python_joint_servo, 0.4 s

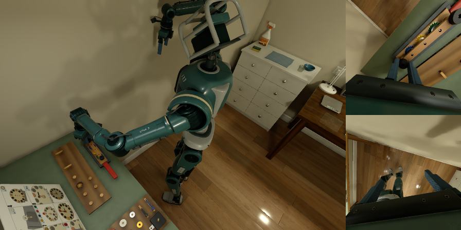R joints -2 133 28 122 133 -81 42, 328 -267 1274, 8 -2 -100, 0 -100 2, 110. L joints 63 35 -73 63 -110 82 -151, 563 281 911, 0 1 -100, -6 100 1, 24. Torso joints 507. Base. Camera 31 741 1810, 11 -67 -73, -95 -28 11
right.servo_j([-0.043, 2.316, 0.482, 2.132, 2.328, -1.420, 0.734])
right.gripper.move(0.110)
left.servo_j([1.107, 0.613, -1.266, 1.097, -1.925, 1.431, -2.633])
left.gripper.move(0.024)
torso.move(0.507)
base.move(0.000, 0.000, 0.000)

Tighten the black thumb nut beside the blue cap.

right.servo_j([-0.044, 2.315, 0.481, 2.134, 2.327, -1.417, 0.735])
left.servo_j([1.097, 0.609, -1.255, 1.091, -1.926, 1.429, -2.718])
left.gripper.move(0.039)
